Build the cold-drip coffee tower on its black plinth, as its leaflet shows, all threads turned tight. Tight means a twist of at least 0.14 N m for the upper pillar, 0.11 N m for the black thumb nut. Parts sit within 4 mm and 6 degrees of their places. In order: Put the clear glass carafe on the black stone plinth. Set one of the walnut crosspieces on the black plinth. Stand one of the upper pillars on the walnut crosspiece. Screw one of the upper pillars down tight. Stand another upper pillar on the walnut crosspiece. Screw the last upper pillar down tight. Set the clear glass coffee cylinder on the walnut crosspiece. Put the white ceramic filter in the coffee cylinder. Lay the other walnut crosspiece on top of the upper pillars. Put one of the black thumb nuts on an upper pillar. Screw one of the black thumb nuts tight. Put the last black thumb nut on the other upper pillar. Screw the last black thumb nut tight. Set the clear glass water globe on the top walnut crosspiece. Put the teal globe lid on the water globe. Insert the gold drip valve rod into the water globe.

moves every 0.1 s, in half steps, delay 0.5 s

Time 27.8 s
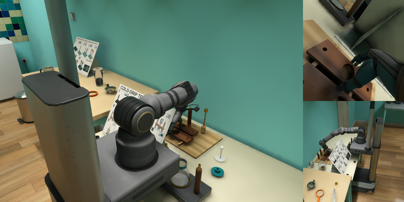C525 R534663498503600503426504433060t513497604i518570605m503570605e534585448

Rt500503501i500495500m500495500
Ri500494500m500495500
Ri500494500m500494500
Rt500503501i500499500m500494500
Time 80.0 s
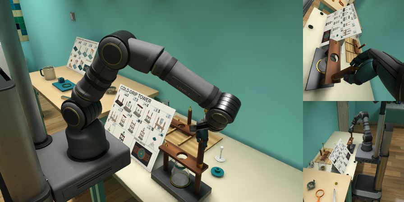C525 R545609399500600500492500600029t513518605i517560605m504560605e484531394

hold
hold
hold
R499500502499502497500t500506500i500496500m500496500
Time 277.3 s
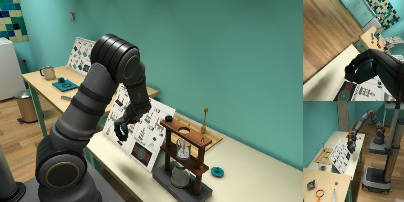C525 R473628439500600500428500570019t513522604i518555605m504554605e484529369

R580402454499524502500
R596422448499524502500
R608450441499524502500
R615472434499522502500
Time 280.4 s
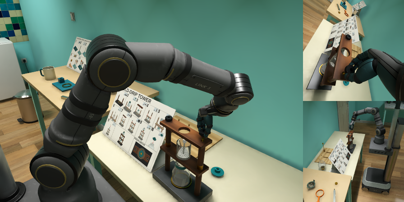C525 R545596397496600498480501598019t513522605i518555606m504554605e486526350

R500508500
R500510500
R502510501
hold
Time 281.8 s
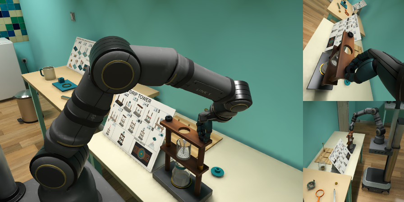C525 R545601397495600499480500598019t513522605i518555606m504554605e487526349

R499502497500592500500
R498502499500584500500
R498502499501578498500
R499502502501576498500
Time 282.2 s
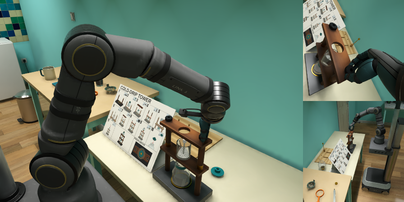C525 R545601398495600500529501596019t513522605i518555605m504553605e473520350

R499502502501572498500
R500502500500574500500
R500502500498588499500
R500502500498606499500
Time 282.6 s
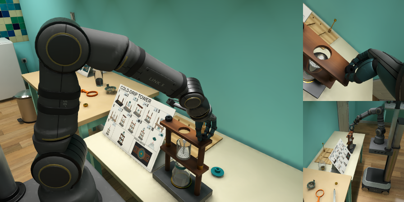C525 R545601397496600503580502560019t512523605i518555606m504554605e463517352

R502502501499626497500
R502502501498640496500
R502502501498650496500
R502502501497654498500
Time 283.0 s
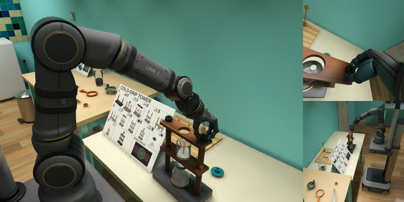C525 R545601397498600505598501518019t512523605i518556606m504555606e461517353

R500502500498656499500
R499502502498656499500t504515495i499489496m500495498
R499502502497654501500e591578557
R501502503499654502500
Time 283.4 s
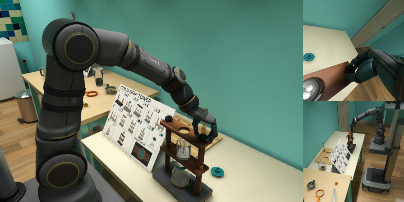C525 R545601397501600505589502455019t512523605i518556606m504554606e467519358

R502502501499628502500
R502502501499582502500
hold
R500500500500514500500
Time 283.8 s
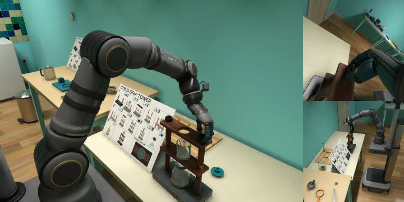C525 R545601397505600502524501403019t512523605i518555606m504554606e481527370

hold
hold
hold
hold
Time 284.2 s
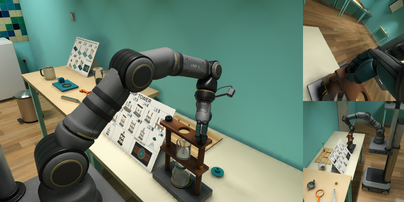C525 R545601398504600498453500412019t514523604i518556605m503554605e493538376

hold
R502502501t501515496
hold
hold
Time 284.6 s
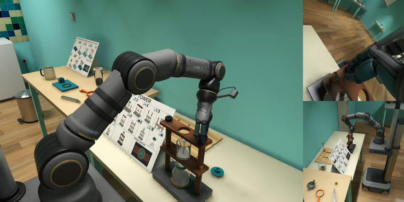C525 R545601398504600498447500415019t514523604i518556605m503554605e494539376

hold
R502502501500498500500t500508498i500494498m500498499
R502502501500496500500t501500500i500499500m500499500
Rt500499500i500501500m500501500
R500502500500488500500t500498500i500501500m500502500
R501502498501450503500t500498500i500502500m500502500
R502500497501406503500t500497500i500502500m500503500
R502498497499370504500t499494500i500507500m500508500
R502498497499356504500t499495500i499507500m500508500
R501498498498350506500i499503500
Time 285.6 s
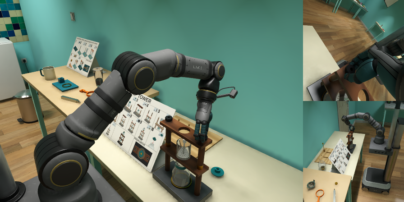C525 R545601398504600498449500414022t514521605i518557605m503555605e494539376

R501498498497350505500m500502500
R501498498498350503500
R501498498499350502500m500499500
R499500502499350502500
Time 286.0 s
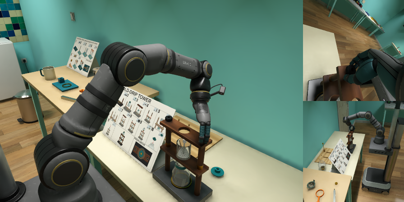C525 R545601397503600500497500400031t513517605i518562605m503561605e488533374

R499500502500354500500
R499500502500376500500
R502498501501400498500
R503498499501418498500
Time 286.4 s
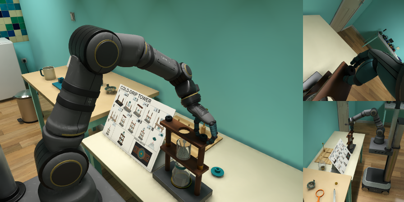C525 R546601397500600500573500432036t513515604i517564605m503564605e475522365

R504498501501426498500
R504498501501428498500
R504498501500430500500
R504498501500430500500
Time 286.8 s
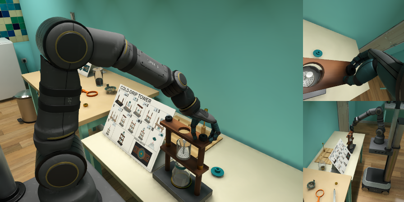C525 R545602397499600499600501496036t513515604i517564605m503564605e463517355

R503498502501430498500
R502498504503414499500
R502498504503390499500
R502498504503368499500e590528480
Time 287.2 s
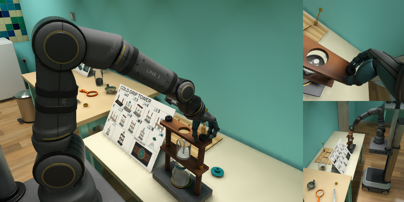C525 R545601397499600499590501544036t513515604i517564605m503563605e461517353

R503498502503356499500
R501498498503352499500
R499498497502350501500
R499500497502350501500
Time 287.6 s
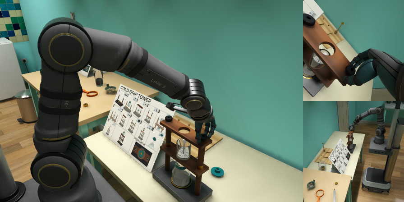C525 R545601397499600499569501572036t513515604i517564605m503563605e465517352

R498502499499350502500
R499502497499350502500
R500500500499350502500
R501498498499378502500
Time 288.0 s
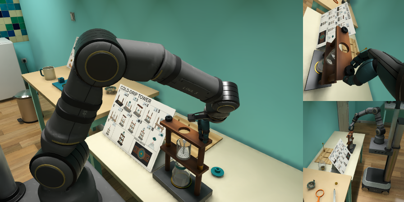C525 R545601398500600499490501599036t513515604i517564605m503563605e481523349

R500498500499422502500
hold
hold
hold
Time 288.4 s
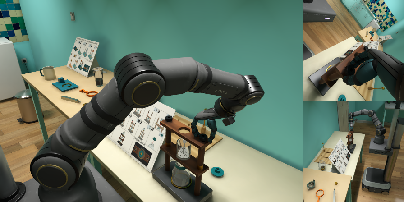C525 R545601398500600500418500557036t513515604i517564605m503563605e498535352

hold
R500500500501502498500t500503500i500497500m500497500
R500500500501504498500t500505500i500495500m500495500
Ri500495500m500495500
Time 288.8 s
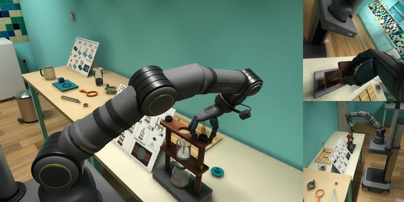C525 R545601398500600500401500517036t513515604i517564605m503563605e504544359

R500498500500506500500t500504500i500495500m500495500
R500498500500506500500t500501500i500499500m500499500
R501500498500506500500t500511498i500493498m500496499
R501500498500506500500t502522493i500486495m500493497
R500500500500512500500t501517495i500488497m500495498
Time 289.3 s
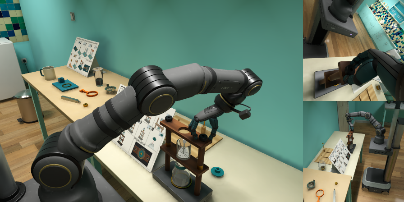C525 R545601398500600500401500517031t513517605i517561605m503561605e504544359

R500498500500550500500t501514496
R499498502501592498500m501496499
R500498500503626499500t502512497i499490498m501497500
R500498500502640501500t503510498i499493498m500499500
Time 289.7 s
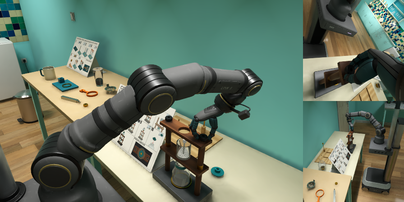C525 R545601398500600500402500520025t513520605i517558605m503557605e504543358

R500498500502644501500t503508498i499495498m500501500
R500498500502646501500t503506499i499496499m500501500
R500498500500646500500t503506499
R500498500500646500500t503506499i500497500
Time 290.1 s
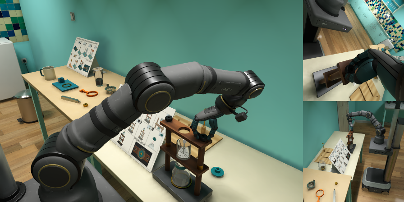C525 R545601398501600500409501541020t512523604i518556605m503554604e502540355

R500498500500646500500t503506499
R499500497501642498500t503505499i500498499
R498500499501622498500t503504499
R500498500501598498500t502503499
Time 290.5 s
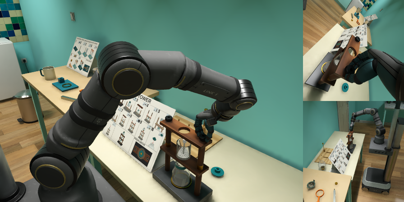C525 R545601398500600500466500594021t512521604i518556605m503554604e488527348

R500498500501578498500t502504499i499496499
R502498501500570500500t501508498i499492498m500497499
R501498503500568500500t501509498
R501498503500570500500t501510498i500491498m500496499
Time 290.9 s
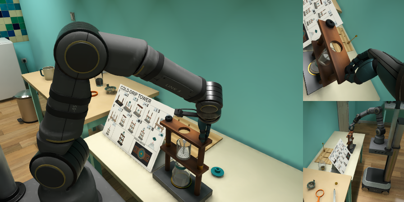C525 R545601397500600499546501589021t512521604i518556605m503555605e470519350

R502498501501570498500t502511497i500490498
R502498501501570498500t502512497
R502498501501586498500t502510498i499491498
R502498501498610499500t502508498i499493498m500497499
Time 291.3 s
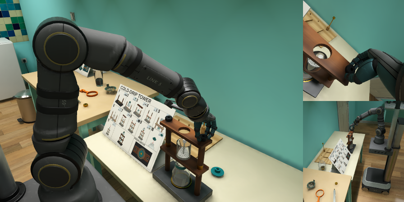C525 R545601397500600500584500555021t514523604i518557605m503555605e462517352

R503496499498630499500t502506499i499494499m500498500
R503496499499642497500t502504499i500495499m500499500
R503496499499646497500t501502499i500497499
R500498500498648499500m500500499
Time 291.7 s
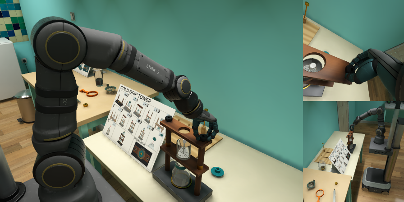C525 R545601397499600500598501519020t513523604i518557605m503555605e461517353

R499498502497648501500t501503500i500499500e592560565
R497500501499648502500t502505500
R497500501499648502500t502508499i500496499m501499500
R497500501501648503500t502511497i499494498m501497499
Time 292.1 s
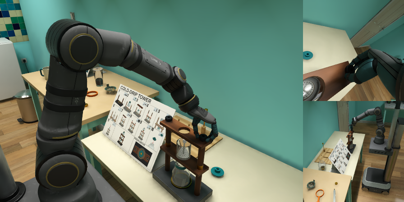C525 R545601397500600501590501456021t513522604i518556606m503555605e469519359

R497500501501618503500t502508498i499495499m500498500
R500500500501574503500t502505499i500497499m500499500
Rt502504499
Rt501502499i500498499
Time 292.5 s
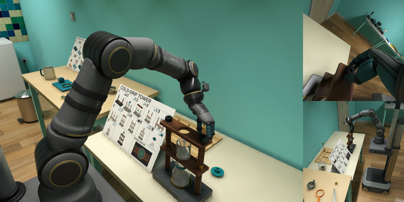C525 R545601397501600501528500404022t513521605i518556606m503555604e483527369

hold
R500498500
hold
R500498500500498500500t500501500i500499500m500499500
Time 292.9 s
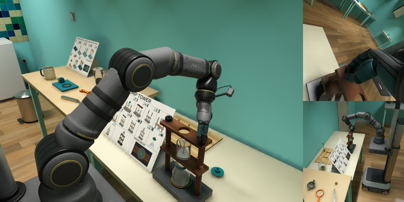C525 R545601397501600500461501408021t513522604i517556605m503555605e493537375

R500498500500486500500t500499500i500501500m500501500
R500500500500446500500t500498500i500502500m500502500
R500500500502402501500t500498500i500502500m500503500e456450476
R500500500499368502500t500497500i500503500m500503500
R501498498499354502500t500496500i500505500m500506500
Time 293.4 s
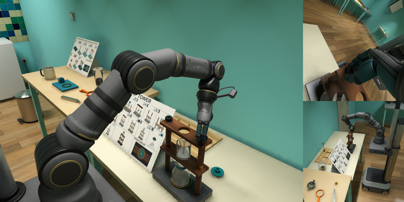C525 R545601397501600500456500410022t513521604i518556605m504555605e493538375

R500498500499350502500i500504500
R498498499500350500500
R498498499500350500500
R498500499500352500500
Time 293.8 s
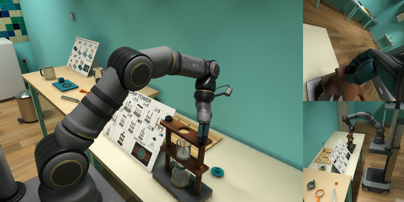C525 R545601397501600500470501404025t513520604i518558605m504557605e490535374

R500500500500360500500
R499500502500368500500
R502500501503384499500
R502498501503402499500
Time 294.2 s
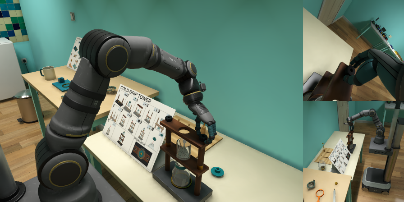C525 R545601397499600500558501418034t513516604i518563605m504563605e478524365

R504498501501418498500
R504498501501426498500
R504498501501426498500
R503498499501424498500
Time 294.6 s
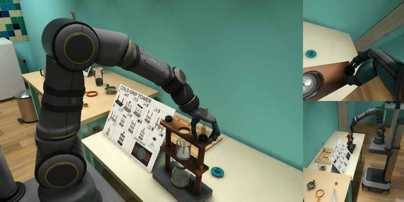C525 R545601397498600500599502485035t513516604i518563605m504563605e464518356

R503498502501422498500
R503498502503420499500
R502498504503404499500
R502498504503382499500
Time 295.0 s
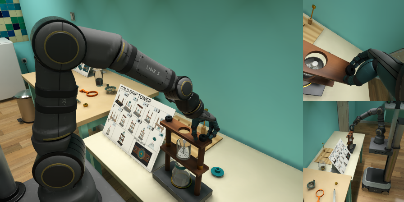C525 R545601397498600499593502536035t513516604i518563605m504563605e461517353

R502498504503362499500e601536478
R502498501503352499500
R501500498503350499500
R499500497503350499500
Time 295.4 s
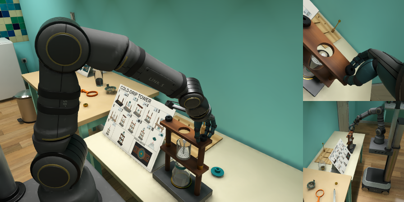C525 R545601397499600499571502571035t513516604i518563605m504563605e465517352

R499500497502350501500
R501500498501350503500
R501500498499350502500
R501500498500352500500
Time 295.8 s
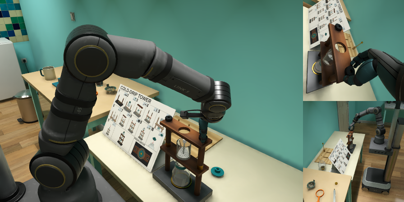C525 R545601398499600499507501600035t513516604i518563605m504563605e479522349

R498500499500386500500
R497498501499432502500
hold
R500498500
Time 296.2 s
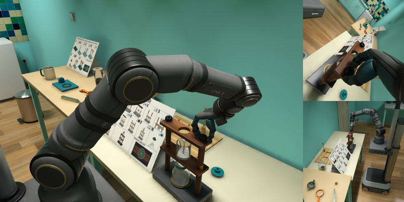C525 R545601398500600500430500571035t513516604i518563605m504563605e497534350

R500500500500498500500
hold
hold
Rt500503500i500496500m500496500
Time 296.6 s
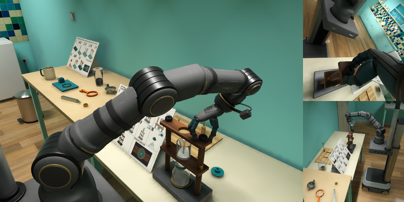C525 R545601398500600500401500510035t513516604i518563605m504563605e505545359

R501498498501504498500t500504500i500495500m500495500
Rt500504500
R501498498501506498500t500504500i500496500m500496500
R500500500500506500500
R500500500500506500500t500499500i500501500m500501500
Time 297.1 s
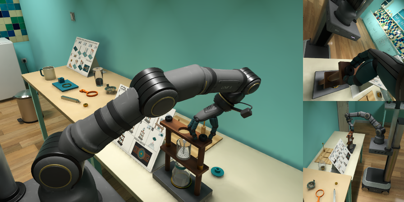C525 R545601398499600500400499507035t513516604i518563605m504563605e505545360

R500500500500506500500t500511497i500493498m500497499
R500500500500512500500t501518495i500489497m500495498
R500500500500550500500t501514497i500492498m500496499
R499498502500592500500i499491498m500497499
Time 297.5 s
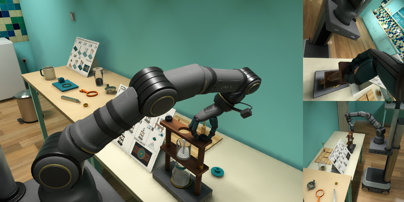C525 R545601397500600500400500509025t513520604i518558605m504558605e505545359

R499498502500628500500t502515496i499490497m500496499
R500498500500644500500t502516496
R502498501500648500500t502515496m500497499
R502498501502648501500t501514496i499492498
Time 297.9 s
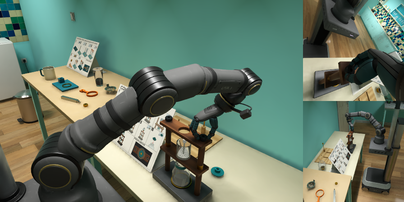C525 R545601397500600500401500512021t513522604i518556605m504556604e505544358

R502500501502648501500
R502500501502650501500
R501500498500650500500t501512497i499493498m500498500
R501500498500646500500t502511498i500494499m500499500
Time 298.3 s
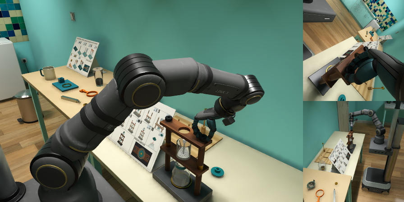C525 R545601398501600500432501573020t513522604i518555605m503555604e498535351

R501500498500624500500t502510498i500495499
R501500498500602500500t502508498
R501500498498584499500t502506499i499495499
R500500500498576499500t501504499i499496499m500498499
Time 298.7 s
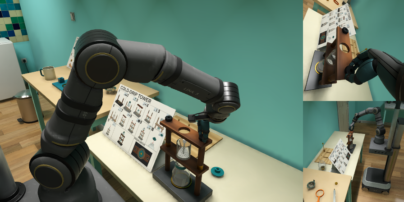C525 R545601398500600500510500600021t513522604i518555605m503555604e481523348

R500500500499572497500t501503499m500499499
R502502501501570498500t500503499
R502500501500568500500t500505499i500493498m501498499
R502500501498568499500t501508498i500491497m501496499
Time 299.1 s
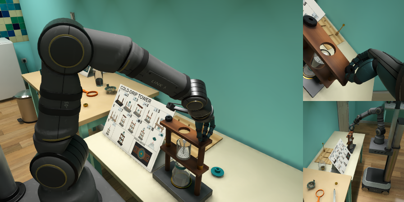C525 R545601397499600500567501574021t513523604i518557605m503556605e465518351

R503500499497584501500t502512497i499489497m500495499
R503500499497608498500t502513496i499488496m500494498
R503500499497630498500
R504498498497642498500i499488497
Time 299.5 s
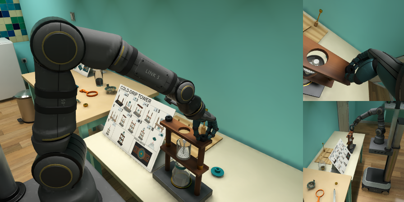C525 R545601397500600501594500535022t513522604i518557605m503557605e461517352

R501498498497648498500t501512497
R501498498496648499500t501513496
R498500499496648499500m500496499
R498500499497648501500t500512496i500491497m500497499
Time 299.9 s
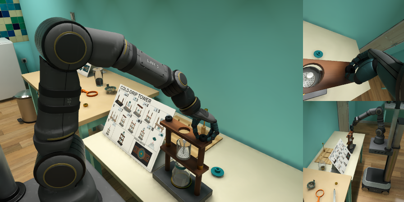C525 R545601398498600501600502496020t513524604i518557605m503556605e463517355

R498500499498648499500t500511498i500493498
R498500499500648500500t500509498m501498499e581576541
R498500499499618502500
R498500499499574502500t500508498i499494498
